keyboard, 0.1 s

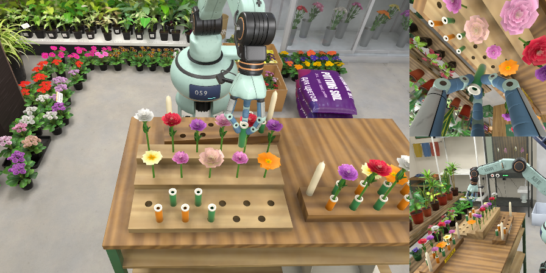R 122 537 608, -2 96 -28, 94 11 32, 15, tips 0 -16 146, 13 7 146, -13 8 146. Base. Camera 820, 2 69 73, 100 -3 0

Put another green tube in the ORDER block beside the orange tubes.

> r10 w22 e2 x15
